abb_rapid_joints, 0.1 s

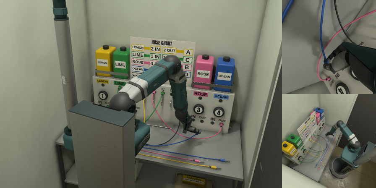R joints 17 67 98 -25 -101, 623 -212 86, 41 -74 -53, 49 67 -56, 3, tips 15 35 124, 15 60 126, 6 45 63. Torso joints 820. Base. Camera -816 -519 1072, 80 39 -45, 45 -89 1
MoveAbsJ [17.2,66.8,98.1,-25.4,-101.2], vmax, fine, tool0;
g_MoveTo 2.8;
Set_thumb [15.2,34.6,124.2];
Set_index [15.4,60.1,126.0];
Set_middle [6.3,44.8,62.8];
Set_torso [820.1];
Set_base [0.0,0.0,0.0];

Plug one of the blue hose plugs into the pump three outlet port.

MoveAbsJ [16.4,67.9,93.8,-20.5,-110.6], vmax, fine, tool0;
g_MoveTo 0.0;
Set_thumb [16.6,46.6,120.5];
Set_index [17.4,46.9,121.8];
Set_middle [6.3,44.8,62.7];
